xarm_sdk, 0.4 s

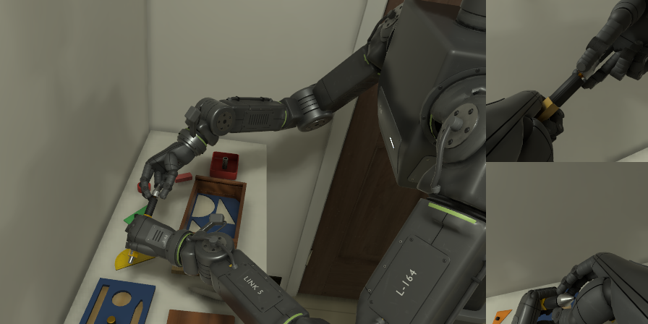R 515 39 989, -9 90 -44, 92 -9 -37, 16, tips 11 25 104, 20 52 105, 5 55 105, -8 36 47, -18 35 43. L 545 73 914, 54 -49 -69, -82 -9 -57, 17, tips -11 -5 100, 17 -35 53, 4 -35 54, -8 -32 46, -18 -31 47. Base. Camera 338 636 1516, 3 -82 -57, -99 -12 12
right.set_servo_cartesian([515.5, 39.2, 988.7, -139.6, -54.9, 49.4])
right.set_gripper_position(168)
right.move_thumb(11.4, 24.6, 104.1)
right.move_index(19.7, 51.6, 105.1)
right.move_middle(5.0, 54.6, 104.8)
right.move_ring(-8.4, 35.6, 47.2)
right.move_little(-18.3, 35.0, 43.0)
left.set_servo_cartesian([545.2, 73.1, 914.3, -140.4, -26.9, -103.9])
left.set_gripper_position(182)
left.move_thumb(-11.4, -5.3, 99.8)
left.move_index(17.0, -35.2, 53.1)
left.move_middle(4.3, -35.1, 54.5)
left.move_ring(-8.5, -32.0, 45.7)
left.move_little(-18.4, -31.4, 46.7)
base.move(0.0, 0.0, 0.0)

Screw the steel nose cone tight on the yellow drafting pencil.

right.set_servo_cartesian([518.8, 34.9, 989.7, -199.2, -49.7, 135.1])
right.set_gripper_position(270)
right.move_thumb(12.4, 21.3, 104.1)
right.move_index(19.7, 58.5, 105.3)
right.move_middle(5.0, 58.4, 104.9)
right.move_ring(-8.4, 34.6, 53.2)
right.move_little(-18.5, 33.9, 47.1)
left.set_servo_cartesian([545.6, 72.6, 913.8, -140.6, -26.9, -103.7])
left.set_gripper_position(190)
left.move_thumb(-11.5, -4.6, 99.8)
left.move_index(16.8, -36.4, 52.5)
left.move_middle(4.3, -35.7, 53.8)
left.move_ring(-8.7, -33.1, 46.6)
left.move_little(-18.5, -34.3, 44.1)
base.move(0.1, 0.0, 0.0)
